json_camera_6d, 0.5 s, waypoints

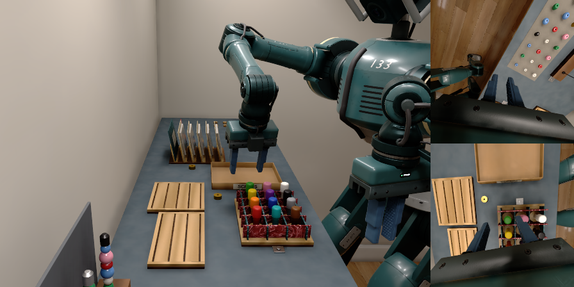R 75 57 935, -8 83 56, 98 -5 20, 57. L 256 137 597, -3 95 32, -95 7 -30, 20. Base. Camera 466, 2 -95 -32
{"right": {"position": [0.075, 0.057, 0.935], "rotation": [-0.192, -0.561, 0.805, 0.978, -0.046, 0.201], "gripper": 0.057}, "left": {"position": [0.256, 0.137, 0.597], "rotation": [0.309, 0.312, -0.899, -0.951, 0.072, -0.302], "gripper": 0.020}, "base": [0.000, 0.000, 0.000]}

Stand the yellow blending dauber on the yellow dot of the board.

{"right": {"position": [0.042, -0.001, 1.029], "rotation": [-0.207, -0.383, 0.900, 0.978, -0.052, 0.202], "gripper": 0.070}, "left": {"position": [0.256, 0.137, 0.597], "rotation": [0.309, 0.311, -0.899, -0.951, 0.072, -0.302], "gripper": 0.020}, "base": [0.000, 0.000, 0.000]}
